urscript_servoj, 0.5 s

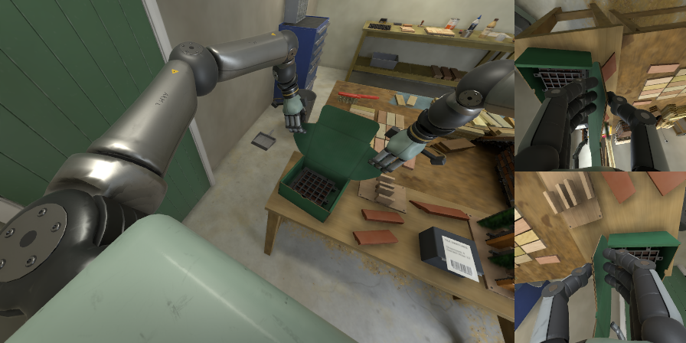R joints 117 22 -122 81 -58 21 -16, 672 -121 241, 21 14 -97, -96 20 -18, 12, tips 0 -18 145, 23 13 147, 0 12 147, -23 13 147. L joints 102 25 -108 52 -68 33 -63, 725 183 232, 12 -39 -91, 98 -8 16, 9, tips 0 15 145, 23 -12 147, 0 -12 147, -23 -12 147. Torso joints 729. Base. Camera 123 39 670, 54 32 -78, 50 -86 0
servoj([2.0335, 0.3787, -2.1332, 1.4160, -1.0044, 0.3665, -0.2854]) # right
rq_move(231) # right
set_thumb([0.000, -0.018, 0.145]) # right
set_index([0.023, 0.013, 0.147]) # right
set_middle([0.000, 0.012, 0.147]) # right
set_ring([-0.023, 0.013, 0.147]) # right
servoj([1.7822, 0.4360, -1.8774, 0.9051, -1.1842, 0.5681, -1.0998]) # left
rq_move(236) # left
set_thumb([0.000, 0.015, 0.145]) # left
set_index([0.023, -0.012, 0.147]) # left
set_middle([0.000, -0.012, 0.147]) # left
set_ring([-0.023, -0.012, 0.147]) # left
set_torso([0.729])
set_base([0.000, 0.000, 0.0000])

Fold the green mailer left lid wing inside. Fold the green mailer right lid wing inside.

servoj([2.0154, 0.3717, -2.0798, 1.4284, -1.0816, 0.3320, -0.0437]) # right
rq_move(255) # right
set_thumb([0.000, -0.012, 0.144]) # right
set_index([0.023, 0.006, 0.146]) # right
set_middle([0.000, 0.005, 0.146]) # right
set_ring([-0.023, 0.006, 0.146]) # right
servoj([1.7589, 0.5234, -1.7628, 1.0724, -1.2086, 0.4034, -0.8150]) # left
rq_move(255) # left
set_thumb([0.000, 0.008, 0.144]) # left
set_index([0.023, -0.007, 0.146]) # left
set_middle([0.000, -0.007, 0.146]) # left
set_ring([-0.023, -0.007, 0.146]) # left
set_base([0.000, 0.000, 0.0003])
